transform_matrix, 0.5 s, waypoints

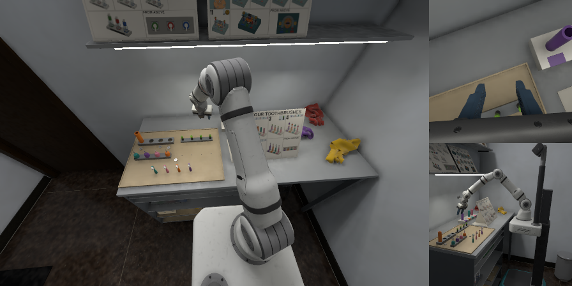R 711 158 156, 40 -11 -91, -25 -97 1, 46. Base. Camera 0 145 759, 63 -4 -77, -7 -100 0
matrix: 0.882 -0.252 0.399 0.711 -0.227 -0.968 -0.110 0.158 0.414 0.007 -0.910 0.156; gripper: 0.046
base: 0.000 0.000 0.000

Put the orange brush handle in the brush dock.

matrix: 0.908 0.127 0.400 0.680 0.119 -0.992 0.046 0.360 0.402 0.006 -0.916 0.152
